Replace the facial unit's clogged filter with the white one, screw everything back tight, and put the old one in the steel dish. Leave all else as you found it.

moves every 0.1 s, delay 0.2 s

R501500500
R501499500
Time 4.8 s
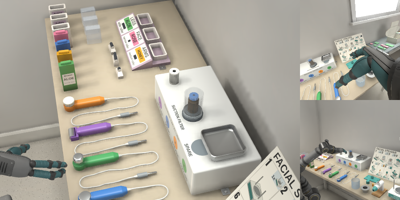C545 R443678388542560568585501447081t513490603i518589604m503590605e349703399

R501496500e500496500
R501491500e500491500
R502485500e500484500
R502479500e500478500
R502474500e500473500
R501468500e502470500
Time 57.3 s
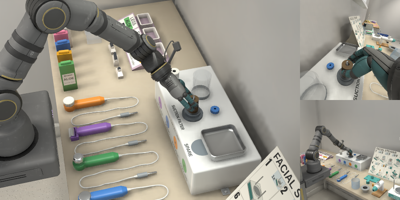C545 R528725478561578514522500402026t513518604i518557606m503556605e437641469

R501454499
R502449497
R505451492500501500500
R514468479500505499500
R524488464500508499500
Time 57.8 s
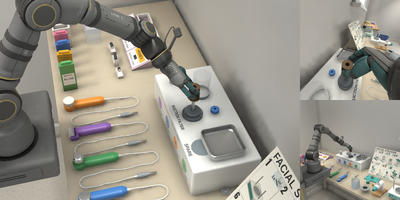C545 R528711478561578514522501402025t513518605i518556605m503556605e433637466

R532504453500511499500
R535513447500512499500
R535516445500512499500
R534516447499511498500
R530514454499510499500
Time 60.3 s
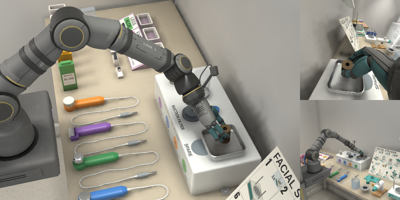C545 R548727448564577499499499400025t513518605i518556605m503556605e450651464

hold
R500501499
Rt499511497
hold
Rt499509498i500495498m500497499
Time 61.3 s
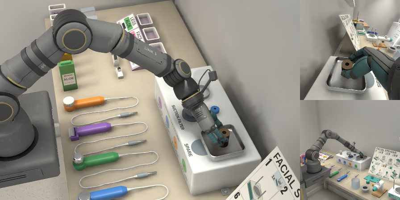C545 R548730448564577500500500400028t513516604i518557605m503557605e451653464

R499498499501497500500t500494500i500507500m500507500
R495488499t500490500i500512500m500512500
R490475500t499492500i500511500m500511500
R482460503500499500500t499496500
R475451509500498500500
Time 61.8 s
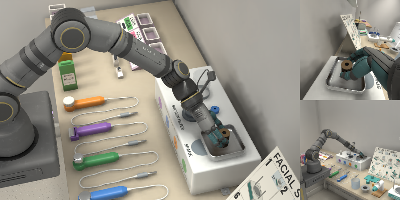C545 R547728448564577503504500400047t513508604i518568606m503568605e449650463

R469456523500494501500
R466468539500491501500
R464483553500488501500
R464492562500487501500
R464497566500486501500
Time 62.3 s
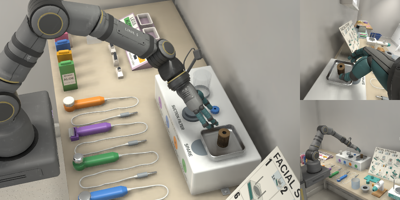C545 R537714455564577506510500400051t513508604i518571605m503571605e439640462

R464499567500485501500
R464500567500485501500
R464500567500485500500
R464500567500485500500
R465500566500485501500
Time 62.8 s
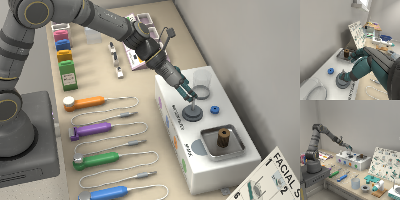C545 R524713480561578518528500404051t513508604i518571605m503571605e430635465

R466503565500485501500
R468507561500486501500
R475516547500489501500
R483522531e498508519
R492520516500496500500e498507517
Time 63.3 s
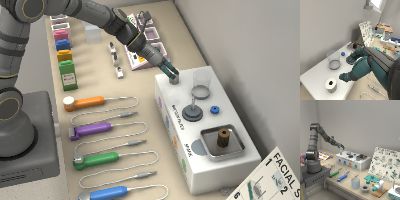C545 R510714507556578529546500411051t513508604i518571605m503571605e424635470

hold
R499505502
hold
hold
hold
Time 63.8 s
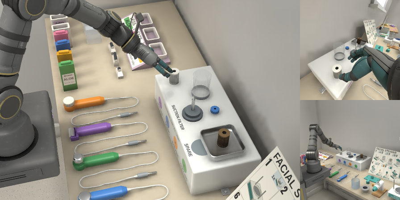C545 R507719511555578531549500413051t513508604i518571605m503571605e424636474

hold
hold
R501499498
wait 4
R506507502t500501500i499500500e502506508
R511514505t500505500i499497500m500498500e504512516
R516522509t500502500i500498500m500499500e507518523
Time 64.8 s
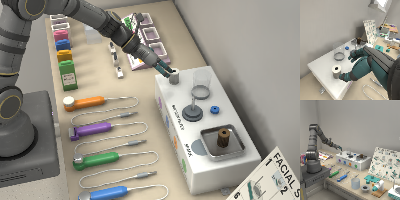C545 R507719511555578531549500413051t513508604i518571605m503571605e424636474

R518526511t500505500i500497500m500498500e509521525
R519526510t500499500i501500500m500499500e511522524
R517523509i500501500e511521520
R512517506i500501500
hold
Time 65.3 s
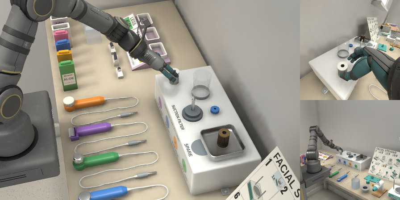C545 R514728514554578531549500413046t513511605i518569605m503569605e427644483

R503504501
hold
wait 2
Rt500505500i500495500m500495500
hold
Rt500505500i500495500m500495500
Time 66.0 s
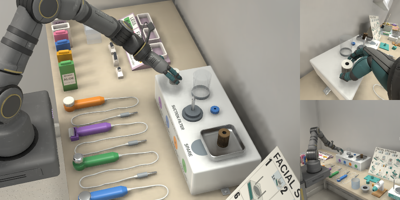C545 R515731515555578531549500413047t513510604i518569605m503569605e428646485

Rt500504500i500495500m500495500
Rt500504500i500495500m500495500
Rt500504500i500494500m500495500
Rt500504500i500494500m500495500
Rt500504500i500494500m500495500
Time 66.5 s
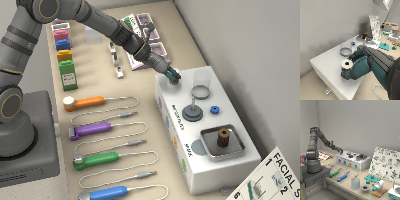C545 R515731515555578531549500413032t513516605i518561606m503561605e428646485

Rt500505500i500494500m500495500
Rt500503499i500498499m500499499
Rt500508498i500496498m500498499
Rt501514496i499493497m500497498
R501493499t501515497i499492498
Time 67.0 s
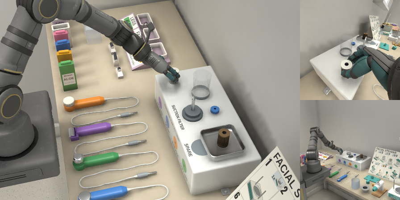C545 R515731515555578531549500413026t513517605i518556606m503557606e428646485

R501481499i499491498m500495498
R501465499
R500450499
R502444493500501501500
R506446482500504501500
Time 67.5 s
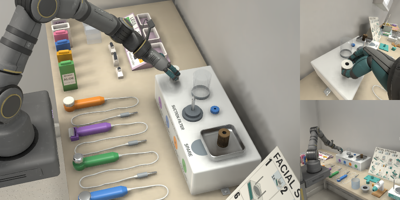C545 R515727515555578531549500413025t513520604i517557605m503557605e427644483

R511458468500507501500
R516474456500510501500
R518488447500512501500
R520496443499513500500
R520500441499514500500
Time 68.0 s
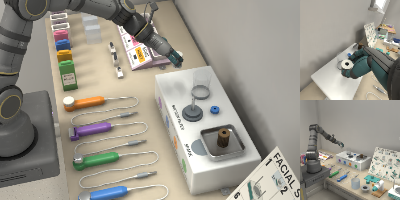C545 R518709509555578528545500411025t513519604i517557605m503557605e425637475

R520500441499514500500
R519501445499513501500
R517501451500511501500
R513501464500508501500
R508500477
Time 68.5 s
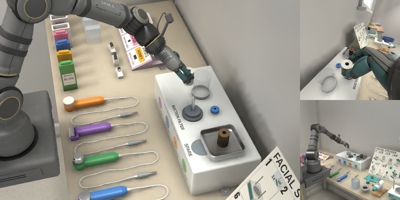C545 R525709487559579518529500404025t513519604i517557605m503557605e427636471

R504500489500503500500
hold
hold
hold
hold
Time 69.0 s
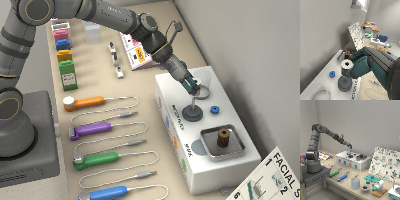C545 R528709478559579513522500402025t513519604i517557605m503557605e429637470

hold
R500504499
R500509499
R500514499
R500517499
R500522499
R500527499
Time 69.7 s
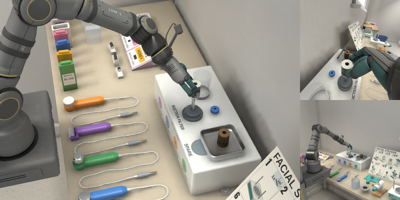C545 R528711478559579513522500402025t513519604i517557605m503557605e430637470

R500531499
R500532499
R500527499
R500520499
R500512499
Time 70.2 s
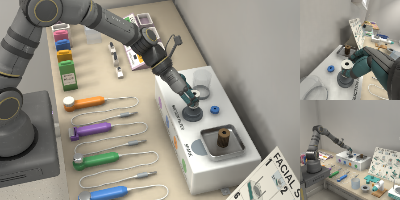C545 R528722478559579513522500402025t513519604i517557605m503557605e432641474

hold
hold
hold
hold
R501500499500499500500t500510497i500493498m501497499
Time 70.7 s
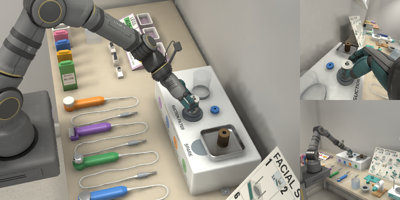C545 R528726478559579513522500402025t513519604i517557605m503557605e434643476

R501500499500498500500t500503500i500498500m500499500
R501500499500497500500t500499500i500501500m500501500
R500500499500497500500t500499500i500502500m500501500
R500500500500496500500t500499500i500502500m500502500
R500498499t500498500i500503500m500503500
R496489498t500495500i500506500m500506500
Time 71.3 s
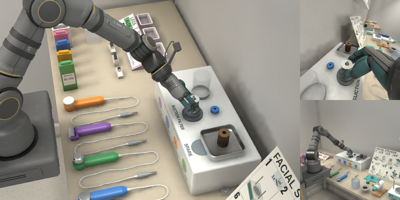C545 R528726478559579514524500403028t512518605i518558605m503558605e434643476

R491478497500498501500t500491500i500510500m500510500
R489465497499497502500t500493500
R491459496497494506500
R505465499492487513500
R521477501488480520500
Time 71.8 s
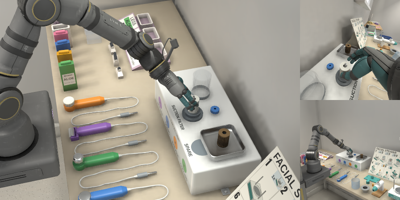C545 R526721478558580516527500404044t512511605i518567605m503567605e431639473

R536488504484475525500
R544496506483472528500
R547500507482470529500
R546504507483470528500
R539515506485474525500
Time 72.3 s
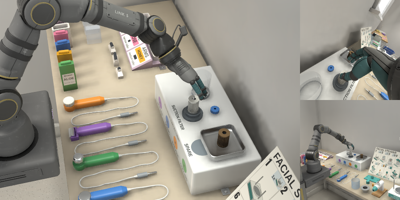C545 R532713478535593514549495413047t512509605i518569605m503569605e435639468

R531527505489479520500
R520534503493486513500
R511534501
R505525500
hold
